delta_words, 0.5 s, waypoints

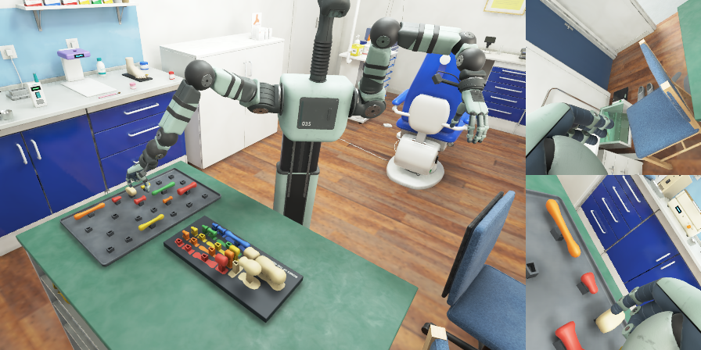R -426 708 986, 0 100 -1, -93 1 36, 43, tips 13 1 104, 13 77 105, 6 37 62, -8 34 55. L 595 367 852, 0 100 0, -5 0 100, 81, tips 13 10 103, 18 -89 104, 3 -89 105, -11 -90 102. Base. Camera 796, 3 54 84, 100 -5 0

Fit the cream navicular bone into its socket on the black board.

R left 52 down 8 away 48 cw 18 close 1t500500500i500500500m500500500r500500500 L right 0 tipaway 0
